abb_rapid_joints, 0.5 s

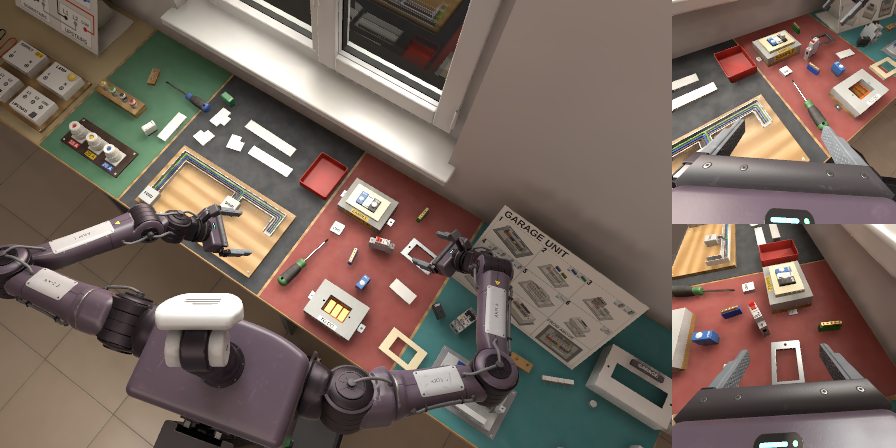R joints 65 64 -87 71 -42 35 -142, 567 -323 103, 29 66 -69, 91 -41 0, 100. L joints 8 85 -33 129 -31 -2 -115, 420 182 171, 41 -58 -71, -82 -57 0, 110. Torso joints 807. Base. Camera 3 -223 1508, 36 12 -92, 32 -95 1
T_ROB_R: MoveAbsJ [64.7,63.8,-86.6,71.4,-41.8,34.6,-142.2], vmax, fine, tool0;
T_ROB_R: g_MoveTo 100.0;
T_ROB_L: MoveAbsJ [8.3,85.2,-32.7,129.2,-30.9,-2.1,-115.3], vmax, fine, tool0;
T_ROB_L: g_MoveTo 110.0;
Set_torso [806.9];
Set_base [0.0,0.0,0.0];

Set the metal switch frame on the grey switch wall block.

T_ROB_R: MoveAbsJ [60.2,55.8,-88.0,63.0,-36.5,34.7,-143.5], vmax, fine, tool0;
T_ROB_R: g_MoveTo 88.0;
T_ROB_L: MoveAbsJ [8.3,85.2,-32.7,129.2,-30.8,-2.1,-115.3], vmax, fine, tool0;
Set_base [-0.1,0.2,0.0];
